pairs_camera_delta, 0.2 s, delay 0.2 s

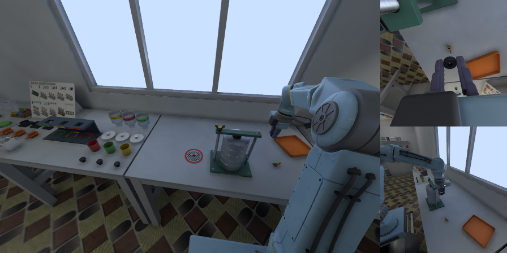R 386 40 592, -1 80 60, 14 -59 80, 21. Camera 600, 0 -80 -60

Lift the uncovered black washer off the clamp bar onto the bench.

position x=+20 y=+74 z=+59 rotation rx=+0.2 ry=+0.1 rz=-0.1 grip=-21
